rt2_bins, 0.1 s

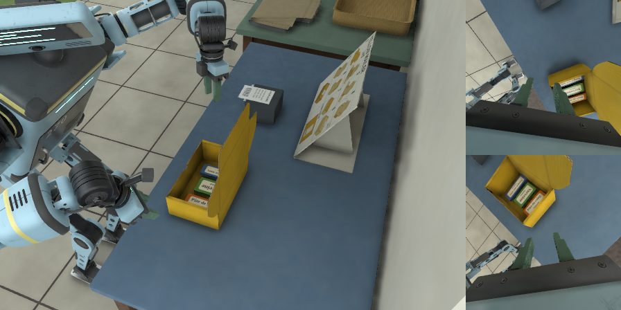R 535 -226 967, 20 46 -86, 81 -58 -13, 40. L 510 211 980, 1 -11 -99, 82 -57 7, 40. Base. Camera 937 -680 1755, -26 63 -73, 93 37 -1

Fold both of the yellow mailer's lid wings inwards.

0 138 129 132 136 119 156 162 141 125 134 124 134 156 162 128 128 128
